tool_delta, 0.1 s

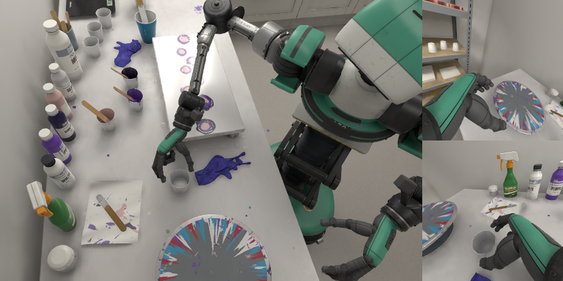R -47 830 384, 28 70 -66, -92 1 -39, 74, tips 15 2 125, 24 93 126, 7 90 125, -10 40 66, -21 40 59. L 298 641 134, -76 64 11, 14 0 99, 84, tips 15 3 124, 21 -96 126, 4 -96 126, -12 -97 122, -28 -97 106. Camera 901, 6 85 52, 100 -7 0

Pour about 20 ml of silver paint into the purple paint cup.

R496500517500500500493t500504500i500498500m500495500r500500500l500500499 L500500500500500500499t500500500m500500500r500500500l500500500
